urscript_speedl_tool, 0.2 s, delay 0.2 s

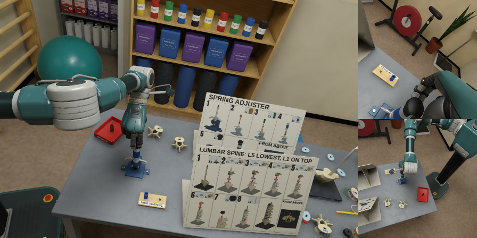R -38 667 587, 1 100 0, -6 0 -100, 28, tips 14 25 124, 24 68 125, 6 68 125, -10 42 57, -21 41 51. Base. Camera 846, 11 67 73, 99 -16 0

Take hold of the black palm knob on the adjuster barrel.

speedl(in_tool([-0.002, 0.002, -0.004, 0.01, 0.02, 2.03]), a=5)
rq_move(219)
set_thumb([0.000, 0.000, 0.000])
set_index([0.000, 0.000, 0.000])
set_middle([0.000, 0.000, 0.000])
set_ring([0.000, 0.000, 0.000])
set_little([0.000, 0.000, 0.000])
set_base([0.000, 0.000, 0.00])
